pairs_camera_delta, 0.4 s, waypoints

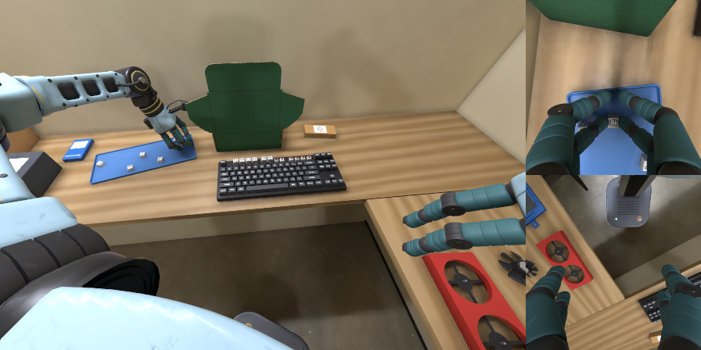R 234 87 213, 0 64 77, -91 -32 27, 112, tips 19 -66 131, 19 66 131, -19 66 131, -19 -66 131. L -264 -109 676, 30 55 78, 24 74 -62, 7, tips 19 13 130, 19 -10 129, -19 -13 131, -19 14 130. Base. Camera 1475, 0 -64 -77

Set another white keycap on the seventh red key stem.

R: position x=+1 y=+0 z=+0 rotation rx=+0.1 ry=+0.0 rz=+0.0 thumb thumb_x=+0 thumb_y=+0 thumb_z=+0 index index_x=+0 index_y=+0 index_z=+0 middle middle_x=+0 middle_y=+0 middle_z=+0 ring ring_x=+0 ring_y=+0 ring_z=+0 | L: position x=-4 y=-17 z=-29 rotation rx=+0.1 ry=+0.8 rz=+0.0 grip=+3 thumb thumb_x=+0 thumb_y=+1 thumb_z=+1 index index_x=+0 index_y=-3 index_z=+1 middle middle_x=+0 middle_y=+0 middle_z=+1 ring ring_x=+0 ring_y=+0 ring_z=+1 | base forward=+0 left=+0 turn_left=+0.0
